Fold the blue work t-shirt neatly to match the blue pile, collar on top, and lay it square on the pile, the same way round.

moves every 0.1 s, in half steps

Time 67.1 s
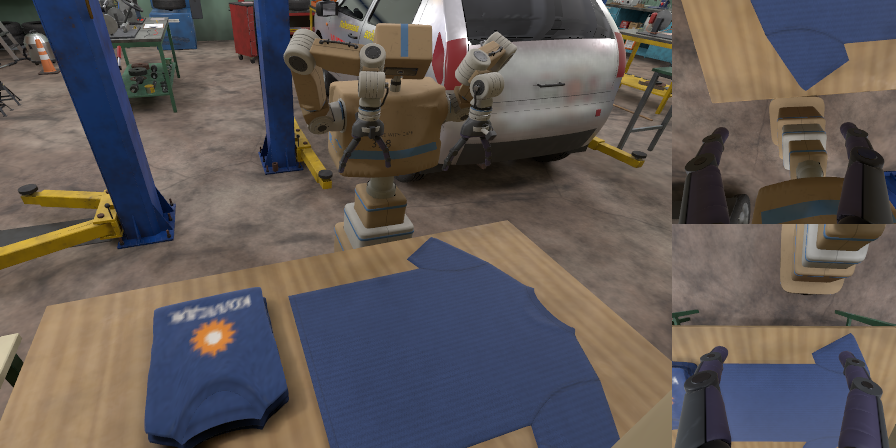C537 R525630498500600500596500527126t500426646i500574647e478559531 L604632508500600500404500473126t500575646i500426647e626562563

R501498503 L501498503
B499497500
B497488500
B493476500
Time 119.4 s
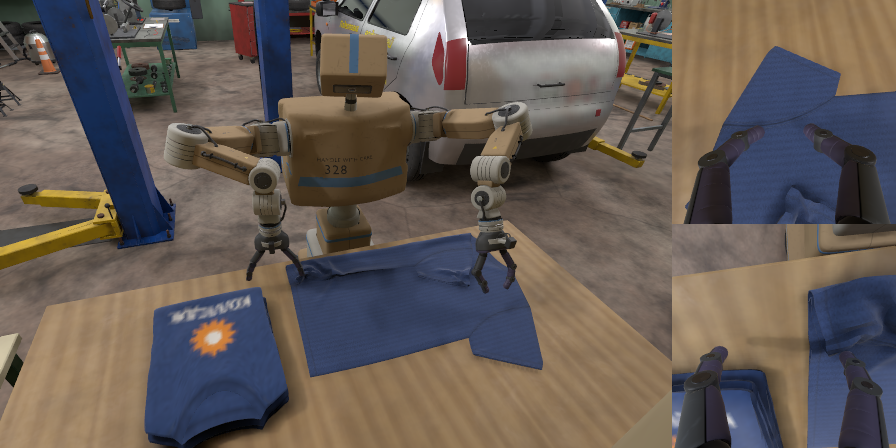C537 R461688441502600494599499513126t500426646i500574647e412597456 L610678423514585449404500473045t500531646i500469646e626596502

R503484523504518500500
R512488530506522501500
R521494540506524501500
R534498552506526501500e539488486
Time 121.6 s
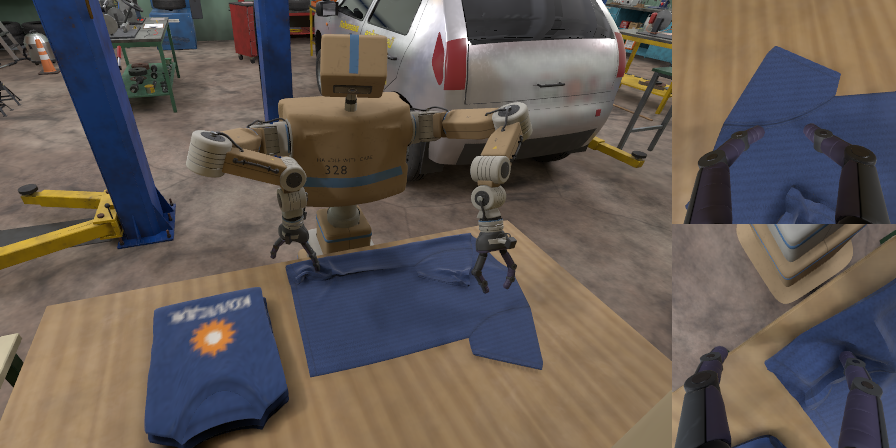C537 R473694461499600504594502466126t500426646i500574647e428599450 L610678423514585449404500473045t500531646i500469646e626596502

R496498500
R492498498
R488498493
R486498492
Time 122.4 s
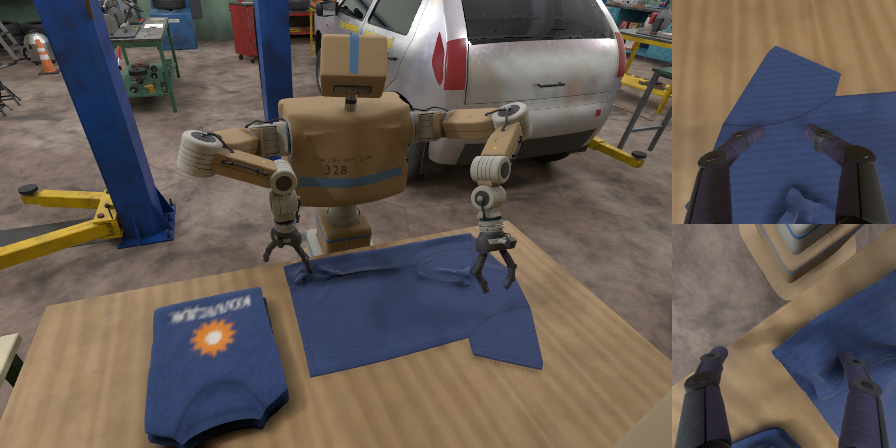C537 R468694457499600505594502466126t500426646i500574647e421600452 L610678423514585449404500473045t500531646i500469646e626596502

R475496479500500500500
R475496476e481500509
R474498473e481498509
R474498473
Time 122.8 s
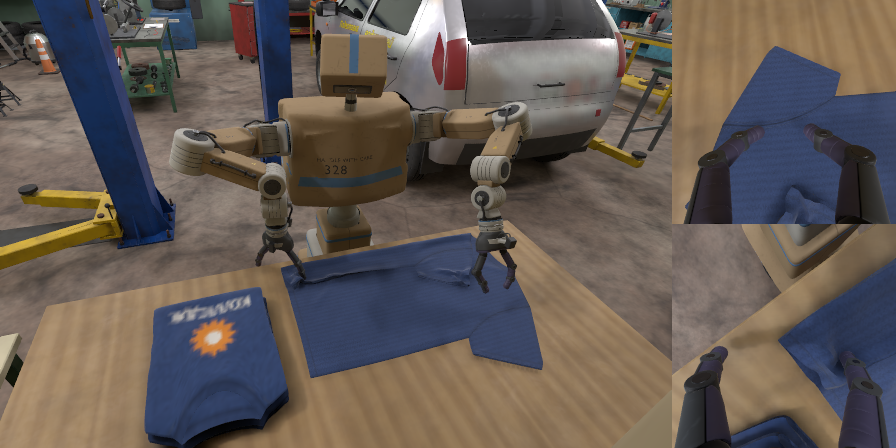C537 R462694452499600505594502467126t500426646i500574647e416600454 L610678423514585449404500473045t500531646i500469646e626596502

R475498471
R477496472
R478498473
R480498474i500499500
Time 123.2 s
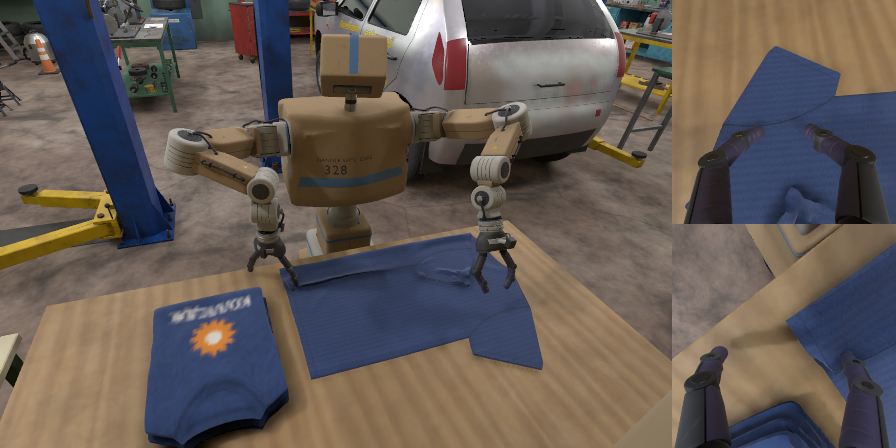C537 R458694445499600505594502467126t500426646i500574646e412601456 L610678423514585449404500473045t500531646i500469646e626596502

R482498475
R484496479
R488496481
R490496482
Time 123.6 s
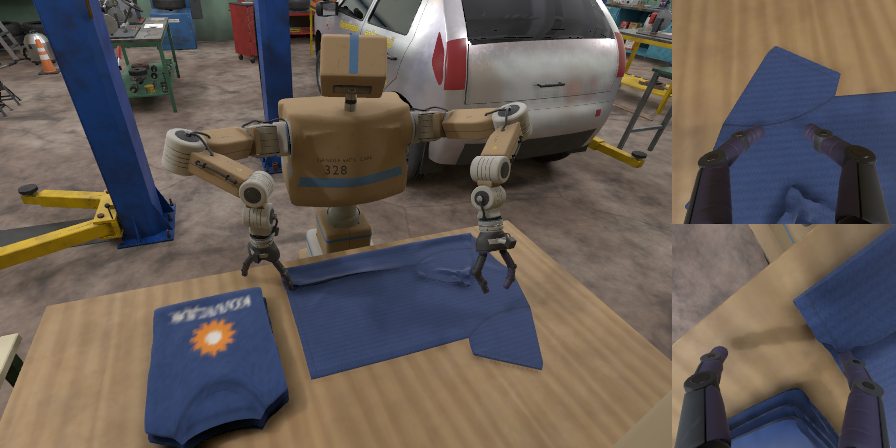C537 R454694441499600505594502467126t500426646i500574646e410601456 L610678423514585449404500473045t500531646i500469646e626596502

R492498486
R493498491
R498496496
R500496500
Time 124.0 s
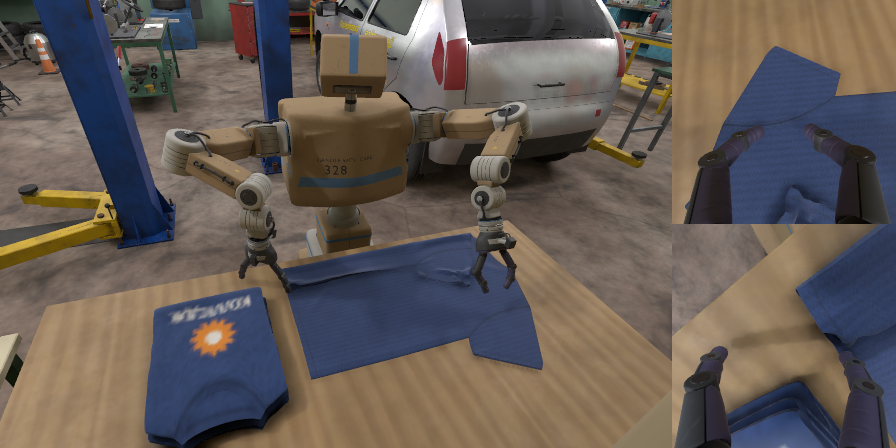C537 R453694439499600505594502467126t500426646i500574646e410601456 L610678423514585449404500473045t500531646i500469646e626596502

hold
hold
R501490503t500512500i500488500 L502498501t500497500i500505500
R501482503498498499500 L503498499t500487497i500518495
R501474503498496499500t500511500i500489500 L501498498t500494499i500508498
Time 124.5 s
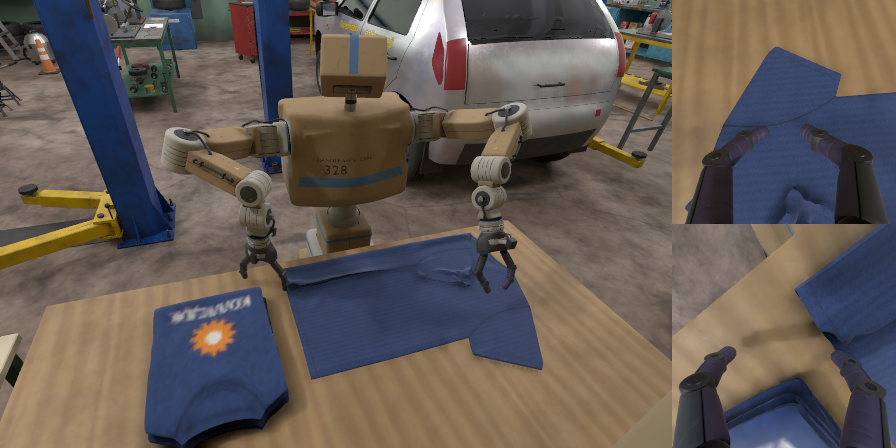C537 R453692439500600504595502467109t500437646i500562647e410601457 L610678423514585449404500473028t500524644i500479644e626596502

R501472503497496501500t500507500i500489500 L501498498t500502501i500497501
R502470501497496501500t500506500i500489500 L502498497
R503470502498496499500t500505500i500489500 L502498497
R504468500498494499500t500506500i500489500 L501498494
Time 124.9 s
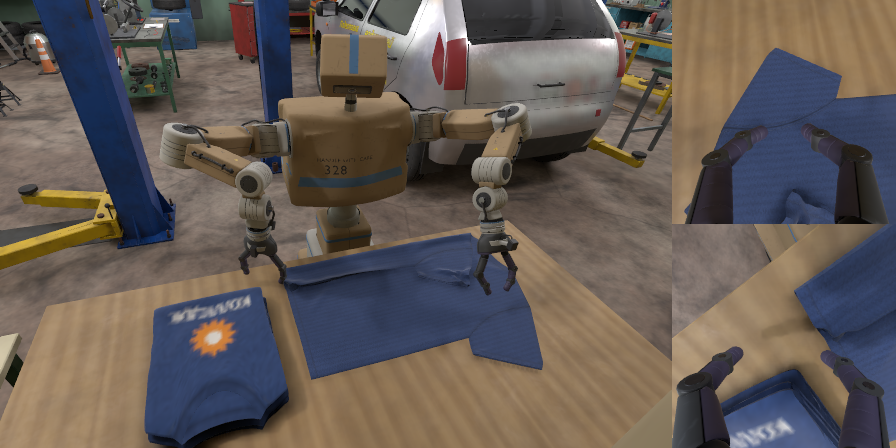C537 R454686439500600502595501470089t500444647i500550647e409598458 L611678422514585449404500473039t500528646i500473646e625597501

R506466501497494498500t500507500i500489500 L501498494
R506468501496494500500t500508500i500489500e507478504 L503498495
R507472500496494500500t500508500i500488500 L503498495
R514474496496490500500t500508500i500488500 L504498493
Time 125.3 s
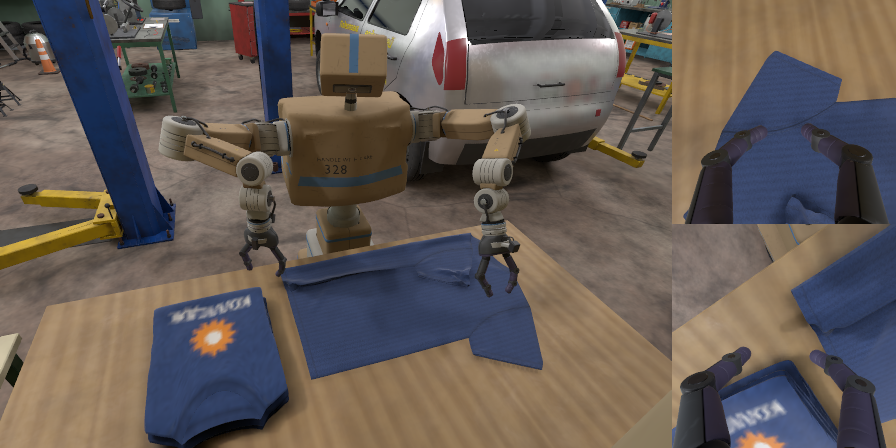C537 R455681438501600499597499475065t500454647i500536647e409594460 L611678420514585449404500473039t500528646i500473646e624597501

R520478493496488500500t500508500i500490500 L503502490
R532480484494484499500t500507500i500495500 L504500489498500499500
R545480475492482498500t500511500i500497500 L504502489
R554480467491482499500t500508500 L505502487
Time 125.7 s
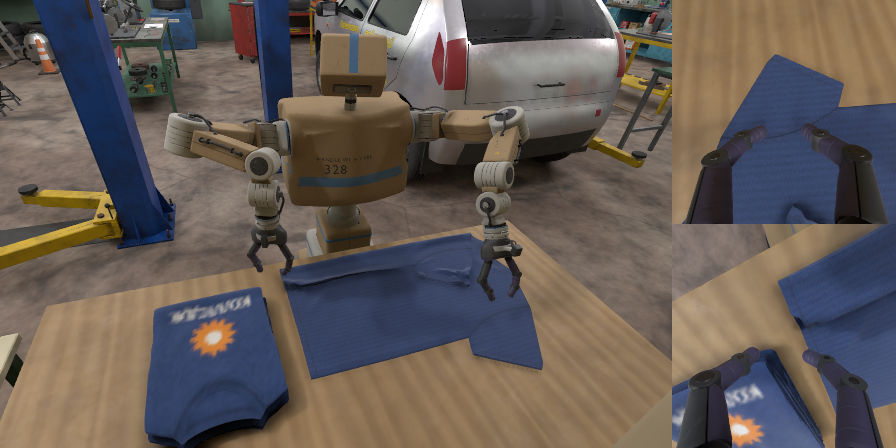C537 R463677434502600495599498486047t500465647i500529647e414591458 L612679417515585449404500473039t500528646i500473646e623598499

R560482461491482499500t500507498i500487497 L505502487
R564484454491482499500t500505500i500499500 L505502487498500499500
R562486453491482499500t500510498i500489497 L504502489
R555488454489482498500t500501500i500505501 L503504490
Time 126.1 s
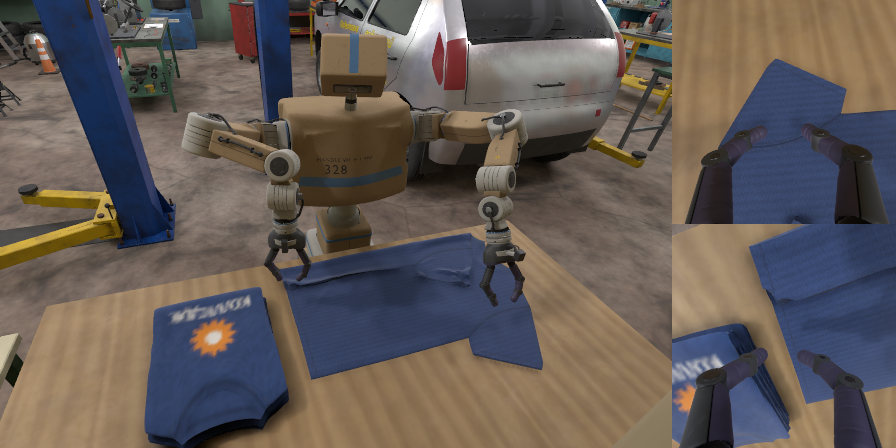C537 R475674423502599490600498499030t500475645i500521645e426589454 L613680414515584449404501473039t500528646i500473646e622599498

R549492457489482498500e550496490 L503502490497500501500
R538496460491484499500e542498492 L503502490
R530500460491486499500e539500493 L505502491
R527504462491490499500e533508491 L502502492
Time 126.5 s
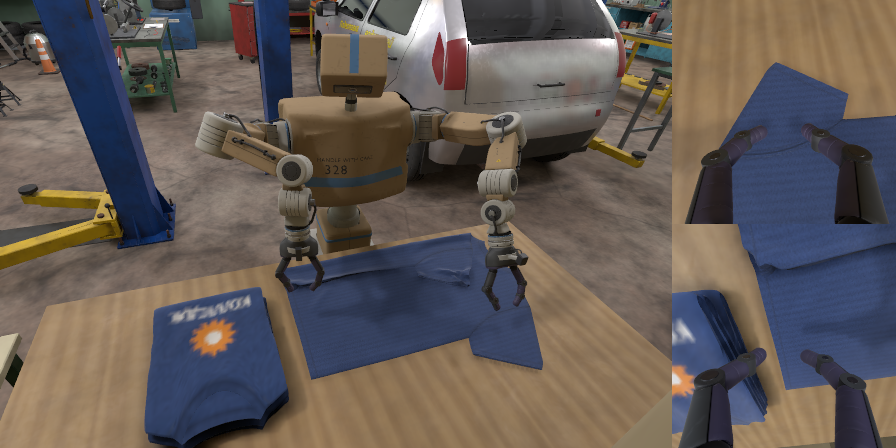C537 R483674415504599485600497509039t500471646i500527647e435589452 L614681411514584448404500473039t500528646i500473646e621601497

R525506466491490499500 L502504492
R524506468493490500500 L503502495
R521510468494490499500 L503502495
R517512471494490499500 L500502496
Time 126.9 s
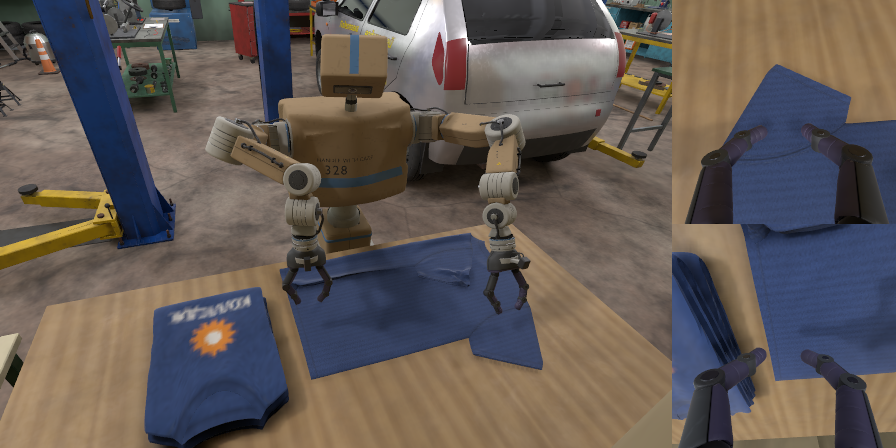C537 R488676407506598481598498518039t500471646i500527647e441591451 L614683409514584448404500473039t500528646i500473646e620602496

R514512471493492500500 L500502496
R513514473493492500500 L502500497
R514512476494492499500 L501502498
R509512480494494499500 L501502498
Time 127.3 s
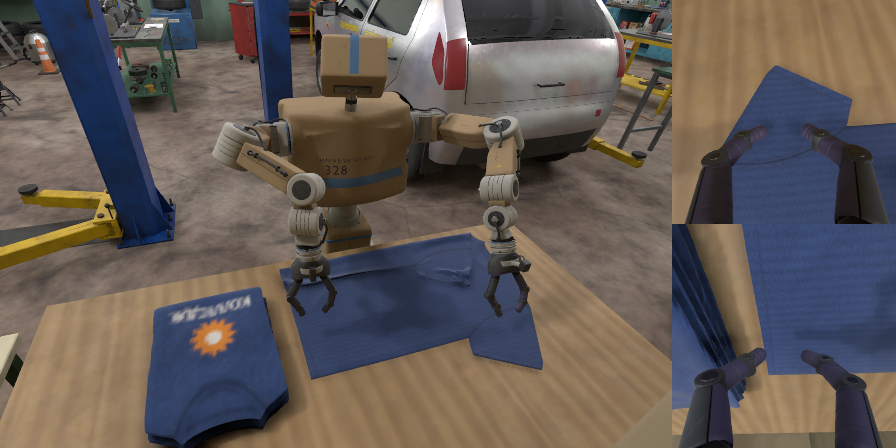C537 R491680401507597477597499523039t500471646i500527647e445594449 L615683408514584448404500473039t500528646i500473646e619603495

R506512482496494500500
R505512484496496500500 L500500500
R505508487496496500500 L500500500
R504504493
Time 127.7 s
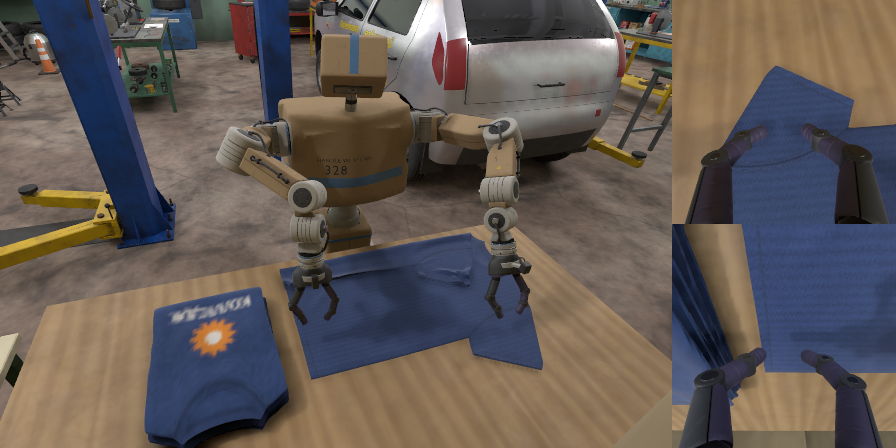C537 R492682397507597475596499526039t500471646i500527647e447596448 L615684408515584448404500473039t500528646i500473646e618604494

hold
hold
hold
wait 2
B505500500
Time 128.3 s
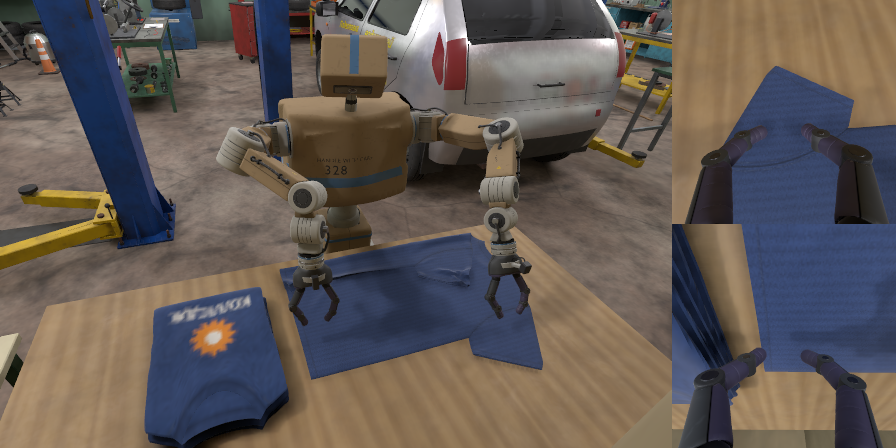C537 R492682397507596475596499526039t500471646i500527647e447596448 L615684408515584448404500473039t500528646i500473646e618604494

B514500500
B523500500
B529500500
R499498502 B534500500
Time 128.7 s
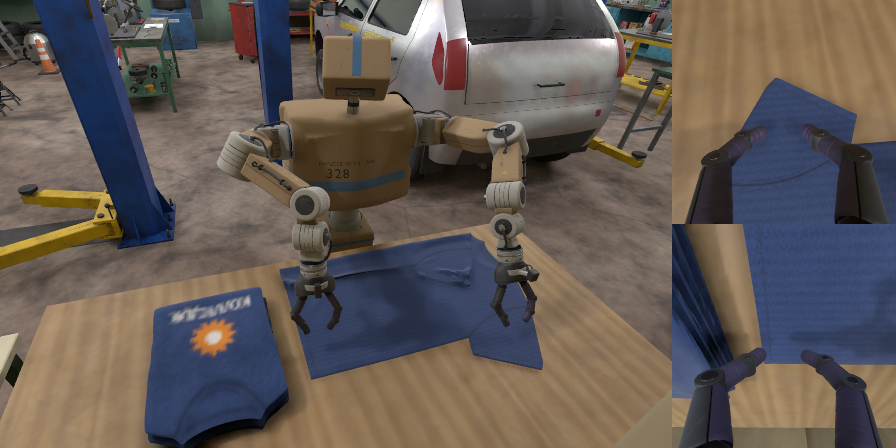C537 R495682389507596475596499526039t500471646i500527647e450597440 L617684400515584448404500473039t500528646i500473646e620605486

B535500500
B532500500
B526500500
B519500500
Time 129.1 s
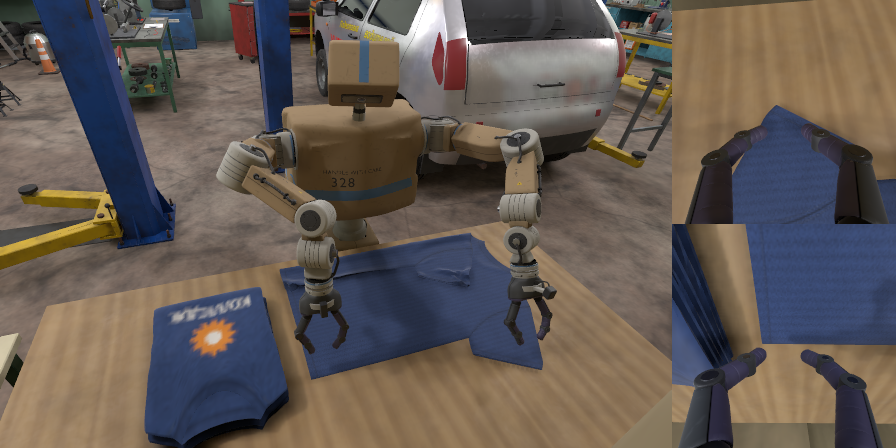C537 R498682377507596475596499526039t500471646i500527647e452596428 L621684387515584448404500473039t500528646i500473646e624604474

hold
hold
hold
hold
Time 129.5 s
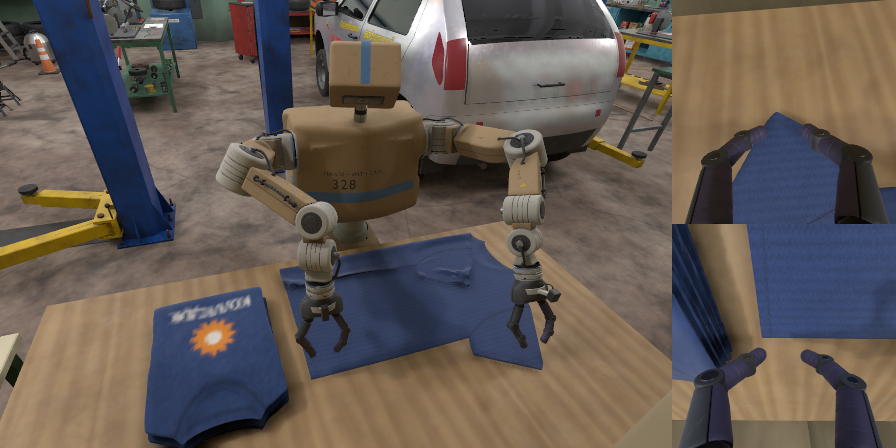C537 R498682375508596474596499526039t500471646i500527647e453596426 L621683386515584447404500473039t500528646i500473646e625604472

hold
hold
hold
hold
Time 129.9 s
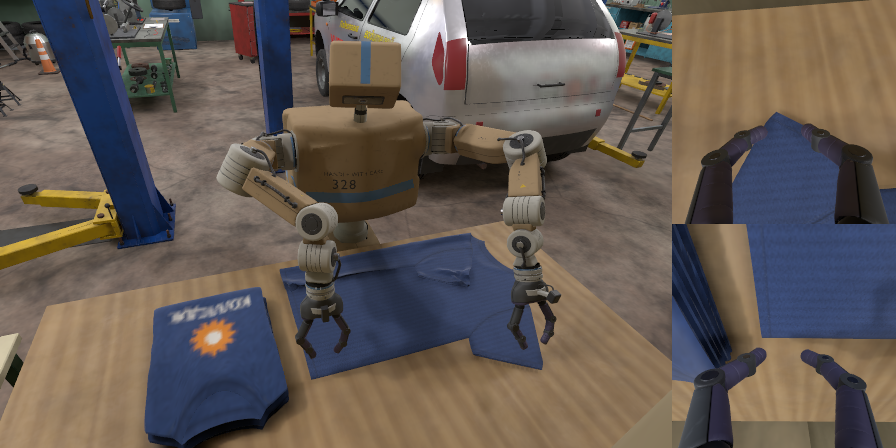C537 R499682375507596475596499526039t500471646i500527647e453596426 L621684385515584448404500473039t500528646i500473646e625604472

R499506502 L499504502
R500516500 L500512500
R499524497 L499520497
R500526496 L499522497
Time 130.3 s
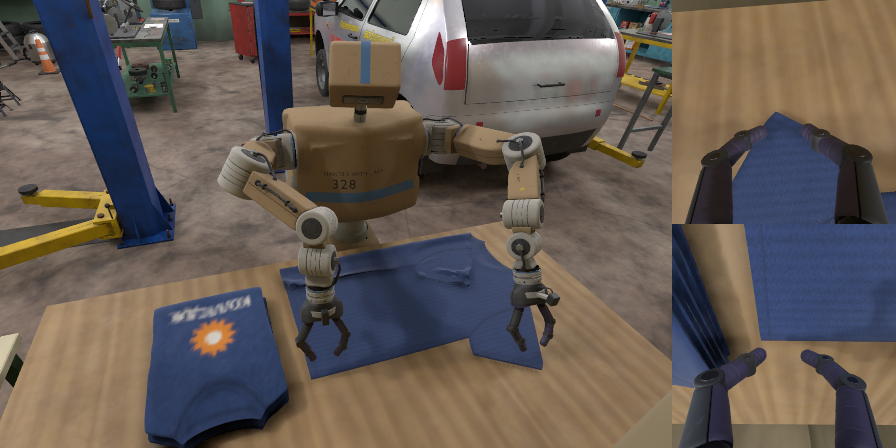C537 R499685375507596475596500526039t500471646i500527647e454598425 L621686385515584448404500473039t500528646i500473646e624606471

R502528497 L498524499e496534491
R501528498 L500522500
R500526500 L501524503
R499524502 L498520503
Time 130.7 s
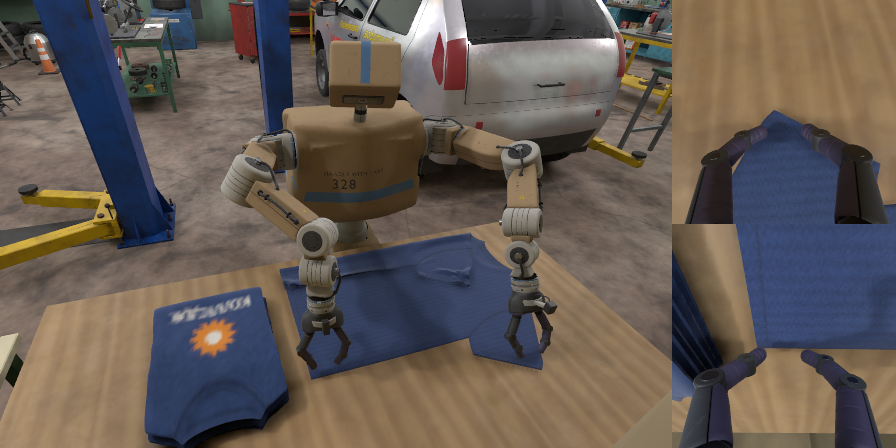C537 R499692373507596475596500526039t500471646i500527647e455603424 L621692384514584448404500473039t500528646i500473646e624611470

R498518503500500500500 L498516503
R498516503 L498516503
R499512502 L499512502
R499508502 L499508502
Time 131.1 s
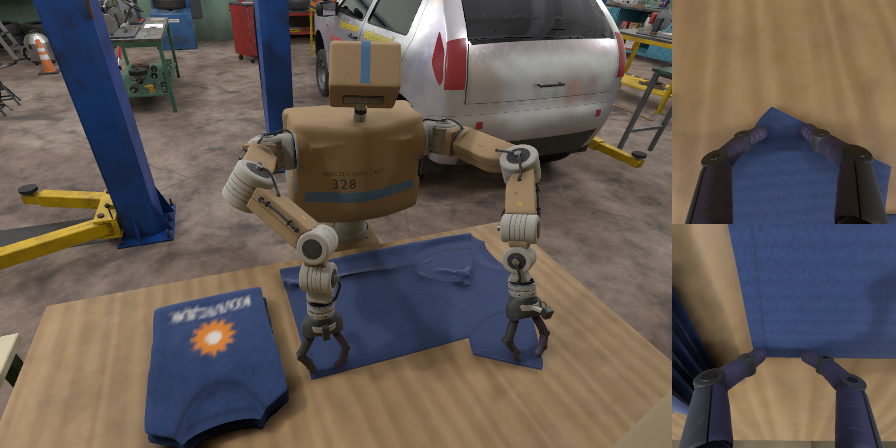C537 R499696373507597475596500526039t500471646i500527647e455605424 L621696384514584448404500473039t500528646i500473646e624613470

R499504502 L500506504
hold
R498504503t500500501i500501500 L501502503
Li500499500
hold
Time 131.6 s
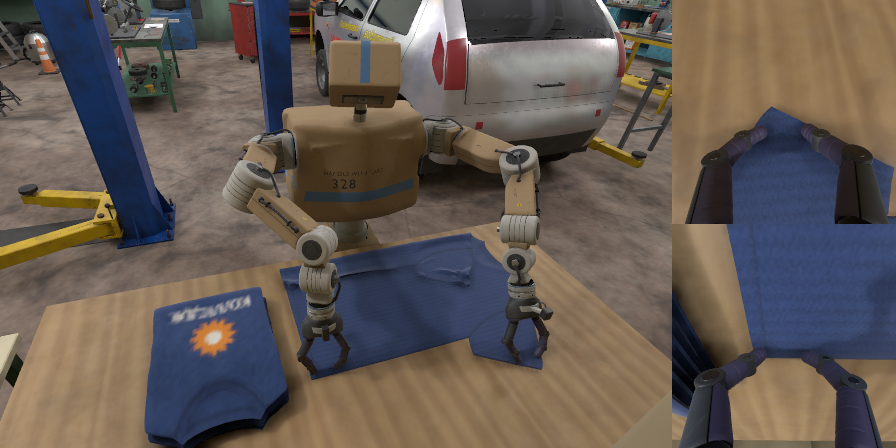C537 R499696373507596474596500526039t500472646i500528646e455605424 L621697384514584447404500473039t500528646i500473646e624614470

hold
R502504504t500505500i500496500 Lt500495500i500504501
R504504505
R506504506t500505500i500496500 Lt500495500i500504500
R504504505t500505500i500496500 Lt500495500i500506500
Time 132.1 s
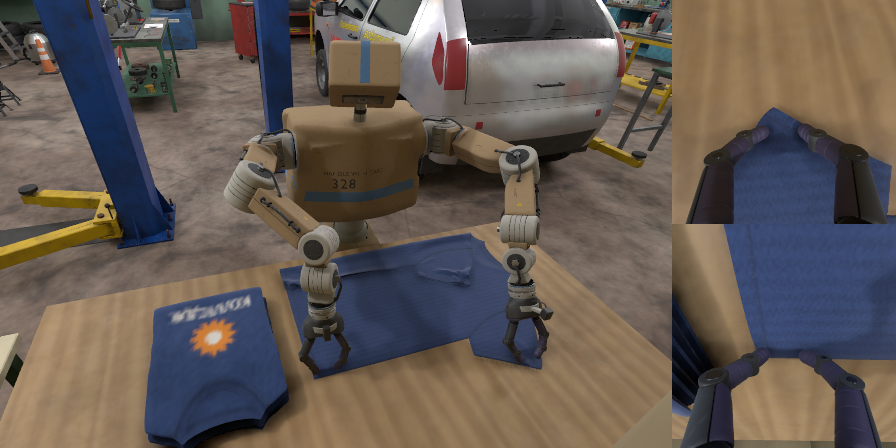C537 R499696373507596474596500526033t500475646i500525646e456606424 L621696384515584447404500473033t500524646i500475647e624614470

R504504505t500505500i500496500 Lt500495500
R506504506t500505500i500496500 Lt500495500i500505500
R506504506t500505500i500496500 Lt500495500i500505500
R506502506t500504500i500496500 Lt500495500i500505500
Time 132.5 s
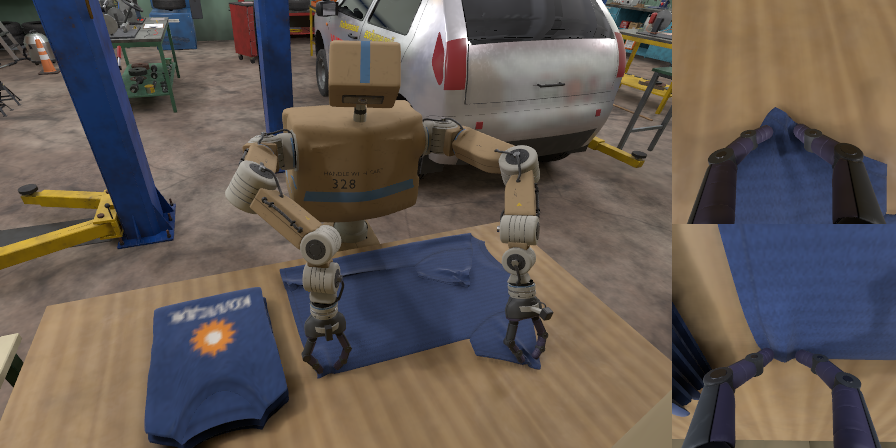C537 R500696374507596474596500526023t500481646i500521646e457606424 L621696384514584447404500473023t500519646i500480647e624614470

R506502506t500504500i500496500 Lt500495500i500505500
R506504506t500504500 Lt500495500i500505500
R506504506t500504501i500496501 Lt500495500i500505500
R506502506t500504501 Lt500495500i500505500
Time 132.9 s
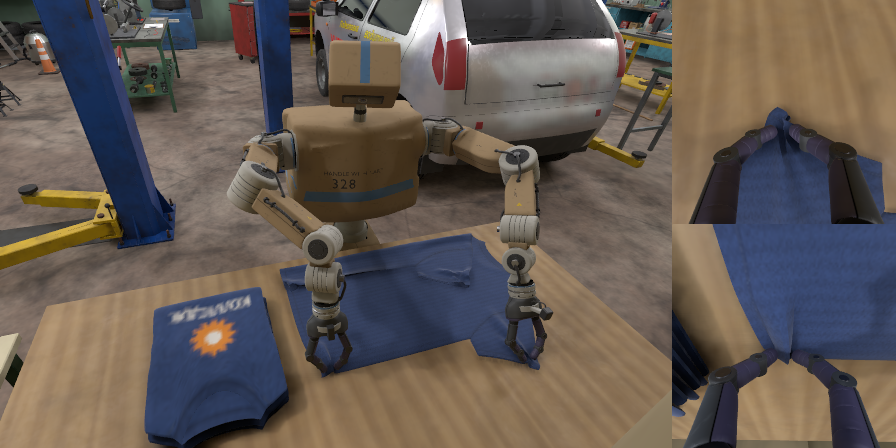C537 R502696374507596474596500526014t500486646i500516646e458606424 L621696384514584447404500473012t500514646i500485647e624614470

R506502506t500504500i500496500 Lt500495500i500505500
R504504505t500505500i500495500 Lt500494500i500506500
Rt500505500i500495500 Lt500494500i500506500
R501504505t500505500 Lt500494500i500506500
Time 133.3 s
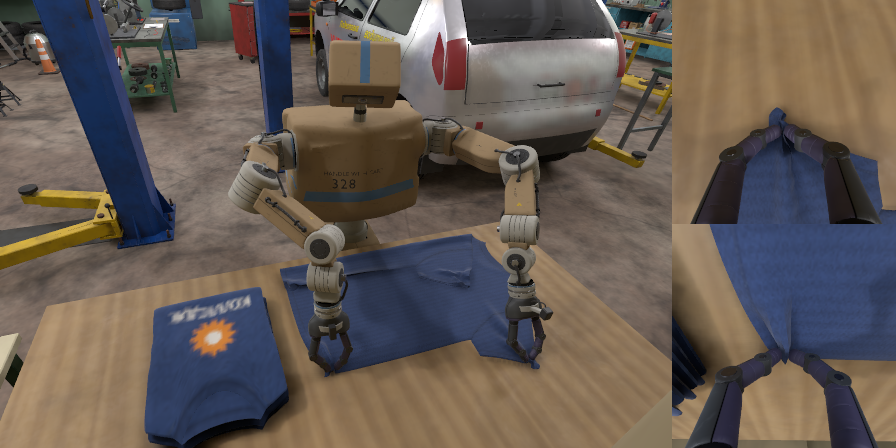C537 R502696374507596474596500526005t500490646i500512647e459606424 L621696384514584447404500473002t500508647i500490647e624614470

Rt500499500i500495500 Lt500494499i500506499
Ri500494500 Lt500497499i500503499
Lt500486493i500520490
Ri500494499 Lt500476486i500534479
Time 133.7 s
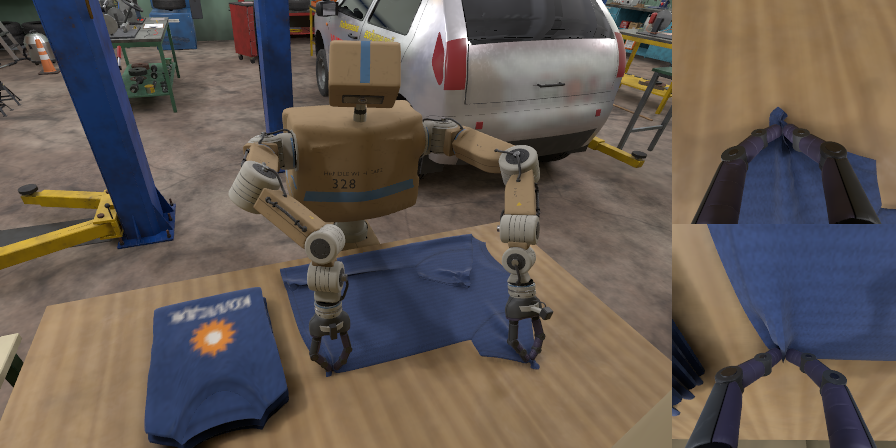C537 R503696374508596474596500527002t500489646i500508647e459606424 L621696384514584447404500473000t500507647i500490648e624614470

Rt500507498i500490496 Lt500469479i500543468
Rt500518492i500475486 Li500543469
Rt500527484i500463473
R498504503t500529482i500460470
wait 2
R498500503500500500500 L500498504
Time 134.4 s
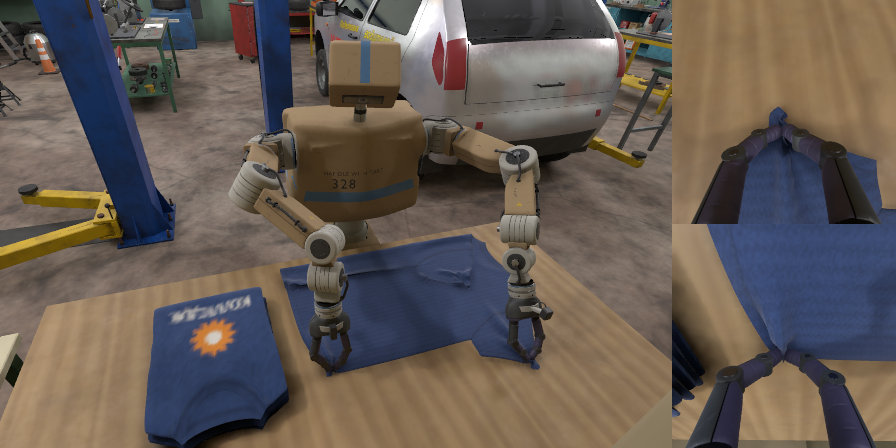C537 R503696374507596474596500526000t500491646i500507646e459606424 L621696384514584447404500473000t500506647i500491647e624614470

R498496503497500501500 L501492505498500499500
R497492505496500500500 L500484507
R498488508494500499500 L498476508497500498500
R498482508493500496500 L495472509497500498500
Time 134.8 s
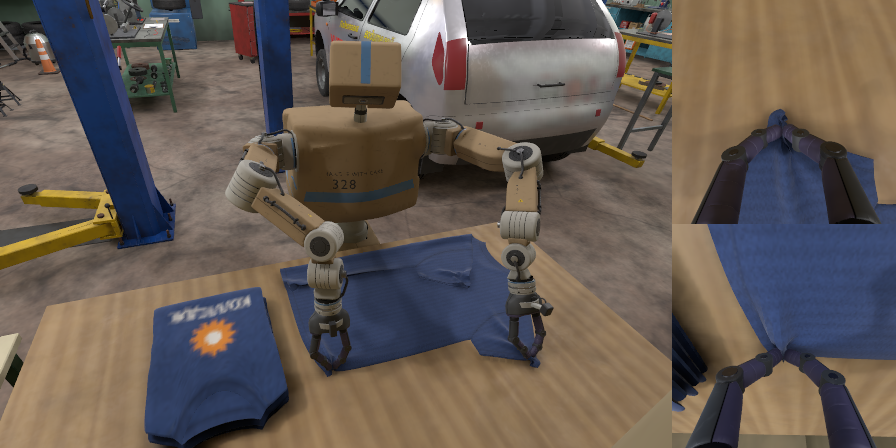C537 R503695375508595471596500527000t500491646i500507646e457605424 L621693385515583446404500473000t500506647i500491647e625612471

R498480508492500498500 L496470511496500500500
R497478510492500498500 L496466514496500500500
R496478511492500498500 L496462514496500500500
R495476513488500497500 L494458518492500498500
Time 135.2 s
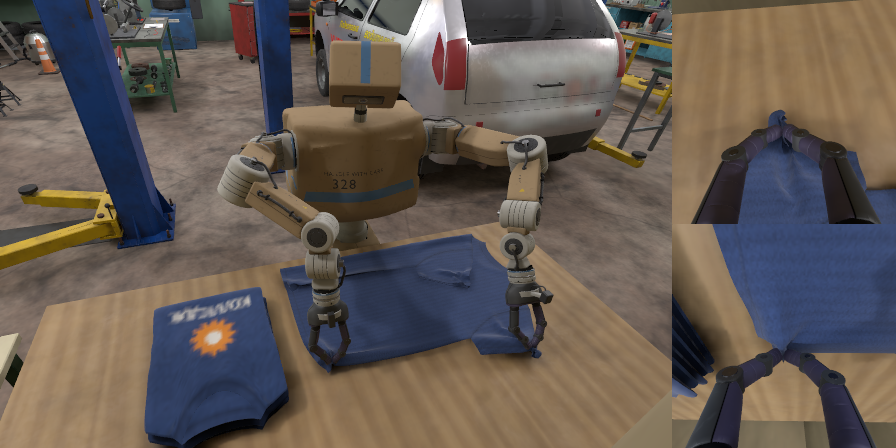C537 R502691376510593466596500527000t500491646i500507646e453602424 L620687387516581443404500473000t500506647i500491647e628608473

R494474515486500496500 L492454521490500497500
R494472522484500495500e475480506 L491450527489500496500
R491470527484500495500e474478508 L490450529490500497500
R489472531482500494500e474482508 L488452532489500498500
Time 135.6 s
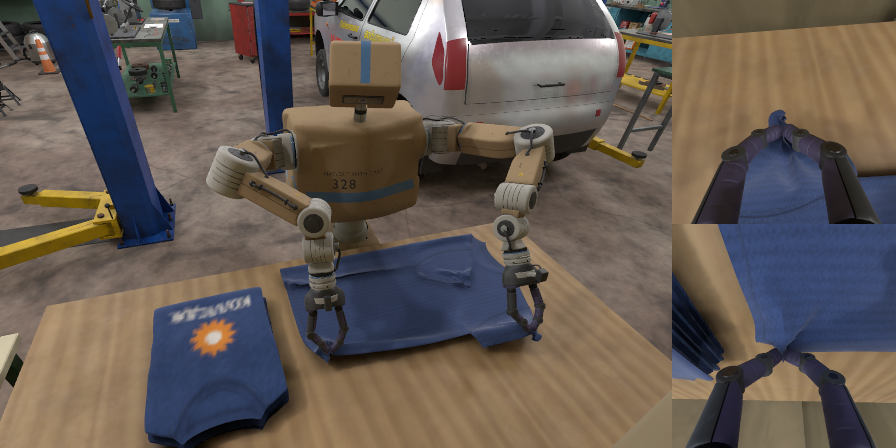C537 R501685380513588455596500527000t500491646i500507646e447598426 L619677392517576437404500473000t500506647i500491647e633602479

R487476530484500495500 L488456532488500497500
R487480530484500495500 L487460534489500496500
R489482531484500495500 L487466534490500497500
R490484533484500495500 L489470535490500497500
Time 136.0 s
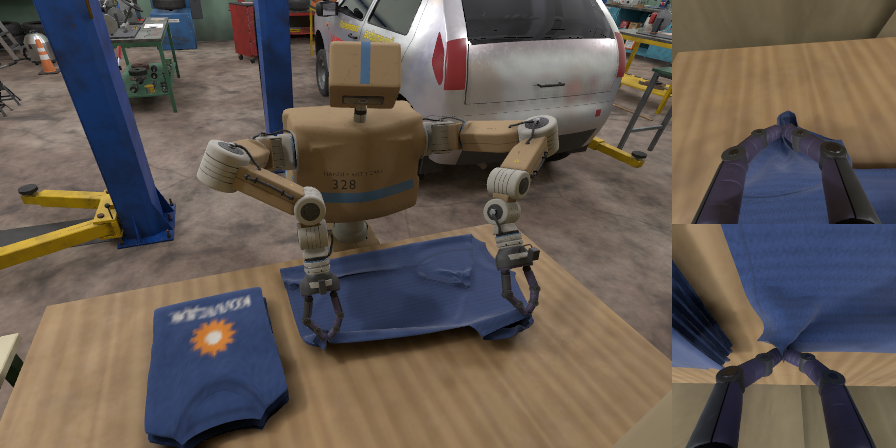C537 R499681386516582445596499527000t500491646i500507646e442595427 L616670398519570431404500474000t500506647i500491647e636598484

R490488533486500496500 L489472535490500497500
R489490531488500497500 L488476532492500498500
R488492528488500497500 L488480528494500499500
R490494524489500498500 L490484524494500499500
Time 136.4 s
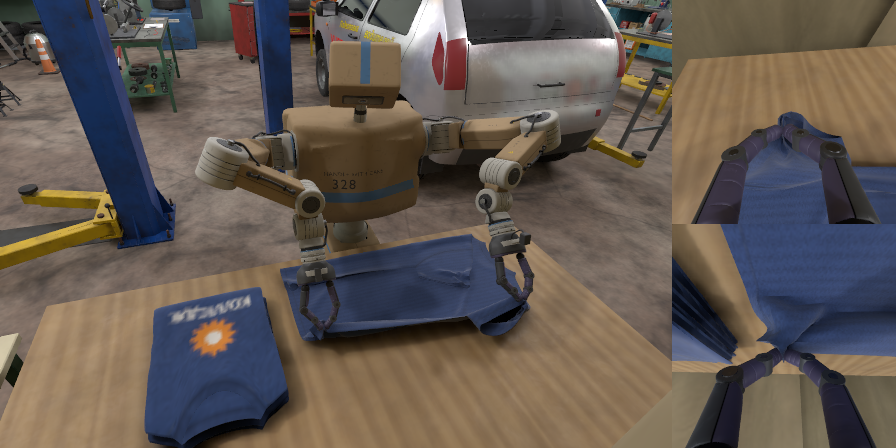C537 R497679392518576438596500527000t500491646i500507646e442594428 L614665404520565427404500474000t500506647i500491647e638596487

R492494521492500498500 L491486523
R496496514 L495490513498498499500
hold
L499498502
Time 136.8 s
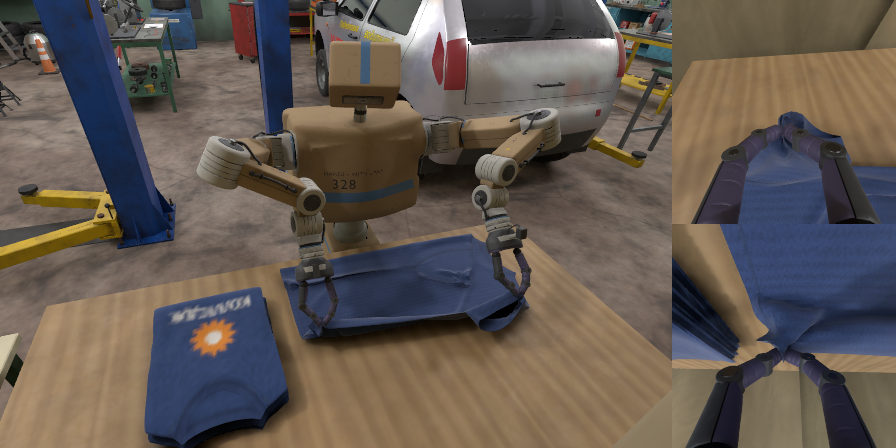C537 R496679393518574436596499527000t500491646i500507646e442593428 L613664406521564426404500473000t500506647i500491647e638594487

hold
hold
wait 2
R500496500 B499500500
R500496496 B498500500
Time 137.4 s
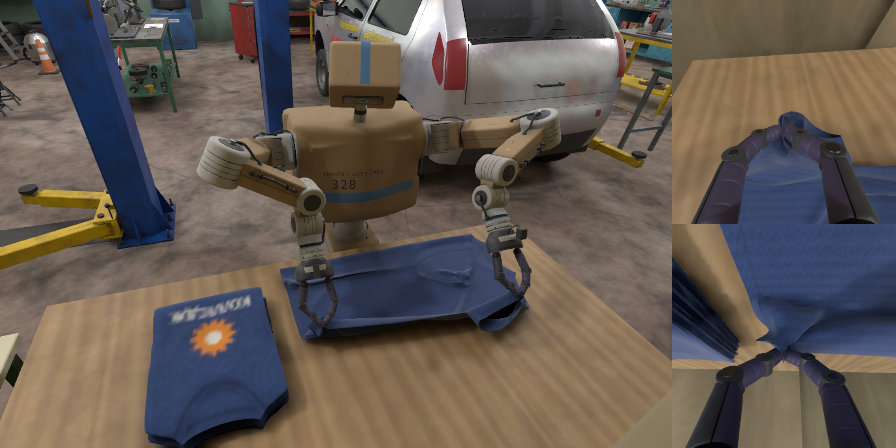C537 R496679393518575436596500527000t500491646i500507646e442593428 L614664407521564426404500473000t500506647i500491647e638594488

R501498494 B496500500
R501498494 B495500500
R502498492 B493500500
R503498488 B492500500
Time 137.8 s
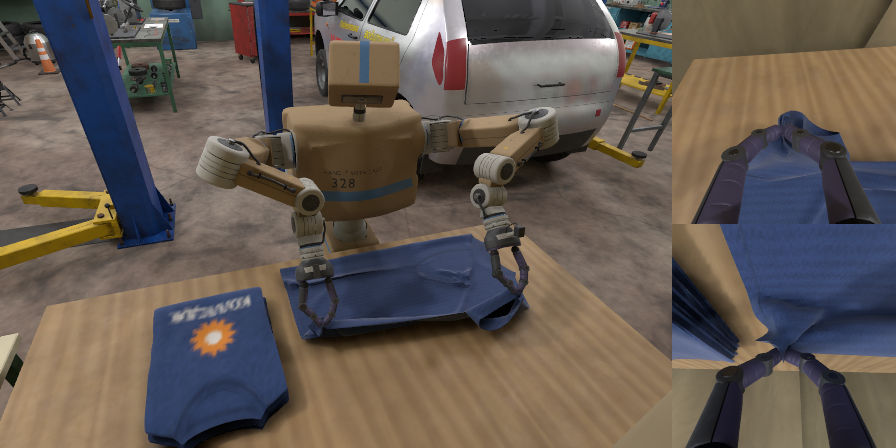C537 R496679393518575436596500527000t500491646i500507646e441594430 L613664409521564426404500473000t500506647i500491647e638594489

R504498486 B491500500
R506496482 B490500500
R505496480e505502499 B489500500
R505496480497500501500 B488500500
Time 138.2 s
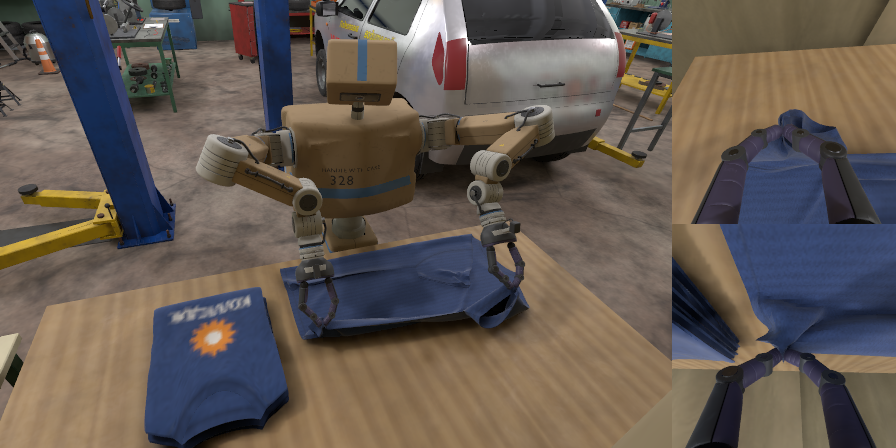C537 R496679393518575436596500527000t500491646i500507646e440595433 L612664413521564426404500473000t500506647i500491647e637594493

R506498478 B487500500
R507498476 B486500500
R507496472 B485500500
R507496472 B484500500
